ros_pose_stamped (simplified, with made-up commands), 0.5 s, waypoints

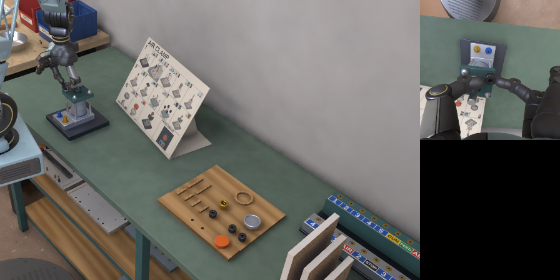R 391 337 165, 0 0 -100, -25 97 0, 21, tips 0 -23 158, 30 122 159, 0 21 160, -30 122 159. Camera -99 -1224 1187, 48 63 -61, 84 -54 10
pose: {position: {x: 0.3915, y: 0.3375, z: 0.1645}, orientation: {x: 0.127, y: -0.992, z: 0.002, w: 0.001}}
gripper: {position: 0.0212}
thumb: {thumb_x: 0.0000, thumb_y: -0.0232, thumb_z: 0.1576}
index: {index_x: 0.0303, index_y: 0.1220, index_z: 0.1590}
middle: {middle_x: 0.0000, middle_y: 0.0213, middle_z: 0.1601}
ring: {ring_x: -0.0303, ring_y: 0.1223, ring_z: 0.1589}

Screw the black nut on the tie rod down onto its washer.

pose: {position: {x: 0.3914, y: 0.3377, z: 0.1651}, orientation: {x: 0.156, y: -0.988, z: 0.002, w: 0.003}}
gripper: {position: 0.0193}
thumb: {thumb_x: 0.0000, thumb_y: -0.0230, thumb_z: 0.1576}
index: {index_x: 0.0303, index_y: 0.1241, index_z: 0.1570}
middle: {middle_x: 0.0000, middle_y: 0.0192, middle_z: 0.1602}
ring: {ring_x: -0.0303, ring_y: 0.1243, ring_z: 0.1570}
